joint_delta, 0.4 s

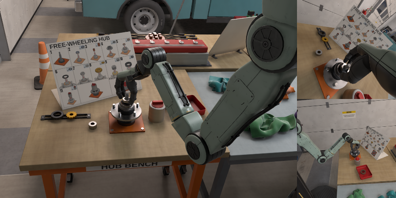R joints 10 13 112 4 -87 -6, 627 -62 129, 0 -1 -100, 100 -4 0, 39, tips 20 27 148, 30 85 150, 8 85 149, -13 49 79. Torso joints 691. Camera -103 557 774, 58 -59 -56, -68 -73 7

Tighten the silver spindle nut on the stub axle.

R574555420725430174499t500499500i500500500m500500500r500500500
